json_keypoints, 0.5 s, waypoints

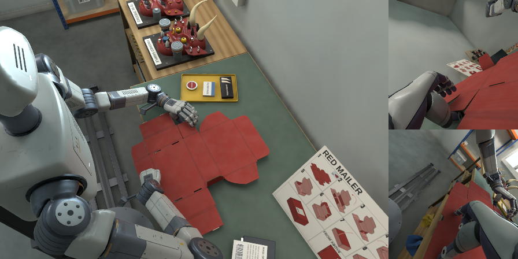R 275 7 3, 12 0 -99, 5 100 1, 65, tips 15 -8 124, 15 99 126, 6 44 74, -10 40 66, -21 39 59. L 513 204 40, 40 -69 -60, -30 52 -80, 45, tips 15 -17 125, 21 -77 126, 4 -77 126, -12 -78 122, -27 -79 109. Camera 254 -497 1181, 20 50 -84, 93 -37 0
{"right": {"points": [260.4, 6.5, 122.4, 273.1, -35.8, 3.0, 277.3, 49.0, 3.6], "thumb": [15.3, -8.4, 123.9], "index": [15.4, 99.3, 125.7], "middle": [6.2, 43.7, 74.0], "ring": [-10.0, 39.9, 66.1], "little": [-21.1, 38.7, 59.3]}, "left": {"points": [465.1, 286.8, 111.4, 503.6, 220.5, 13.6, 523.2, 187.0, 65.5], "thumb": [15.0, -16.9, 124.6], "index": [21.0, -76.7, 125.5], "middle": [4.3, -76.8, 125.6], "ring": [-12.4, -77.7, 121.7], "little": [-27.4, -79.4, 109.4]}}

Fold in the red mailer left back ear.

{"right": {"points": [291.9, 8.0, 156.9, 304.2, -34.6, 37.6, 308.5, 50.4, 38.0], "thumb": [15.2, -8.1, 124.0], "index": [15.7, 102.6, 124.5], "middle": [6.9, 43.7, 74.2], "ring": [-10.1, 40.0, 66.7], "little": [-20.8, 38.7, 59.3]}, "left": {"points": [465.2, 285.2, 111.4, 503.7, 219.2, 13.2, 523.5, 185.3, 65.4], "thumb": [15.0, -16.5, 124.9], "index": [20.9, -77.2, 125.7], "middle": [4.3, -76.1, 124.9], "ring": [-12.4, -77.5, 121.6], "little": [-27.4, -79.8, 109.4]}}
